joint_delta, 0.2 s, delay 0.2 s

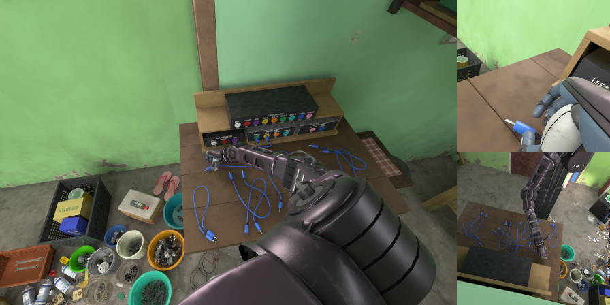R joints 19 39 -37 58 73 -23 3, 506 -290 16, 6 37 -93, 99 -16 -1, 11, tips 14 23 91, 14 56 92, 5 37 63, -8 33 56, -18 33 50. Torso joints 893. Base. Head -41 54. Camera 106 -51 745, 45 -38 -81, -65 -76 0

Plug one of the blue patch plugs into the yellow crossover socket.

R511466506431574512393500t500500500i500500500m500500500r500500500l500500499 B500500500 E500500
